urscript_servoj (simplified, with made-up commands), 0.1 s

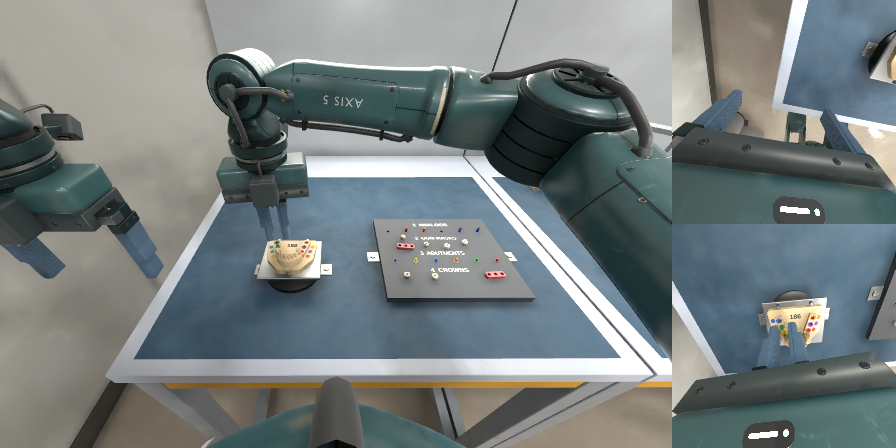R joints 105 -3 -90 76 -75 94 -109, 419 94 83, -1 -1 -100, 14 -99 1, 13. L joints -8 125 26 129 -53 81 -134, 311 277 124, 0 0 -100, 0 -100 0, 110. Torso joints 275. Base. Head 0 40. Camera 114 0 353, 77 0 -64, 0 -100 0
right: servoj([1.8338, -0.0493, -1.5665, 1.3317, -1.3064, 1.6400, -1.8958])
right: rq_move(225)
left: servoj([-0.1325, 2.1757, 0.4528, 2.2429, -0.9304, 1.4052, -2.3422])
left: rq_move(0)
set_torso([0.275])
set_base([0.000, 0.000, 0.0000])
set_head([0.0014, 0.6967])

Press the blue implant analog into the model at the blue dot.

right: servoj([1.8471, 0.0405, -1.5523, 1.3928, -1.2965, 1.6638, -1.9183])
left: servoj([-0.1339, 2.1778, 0.4543, 2.2425, -0.9294, 1.4043, -2.3417])
set_base([0.000, 0.000, -0.0001])
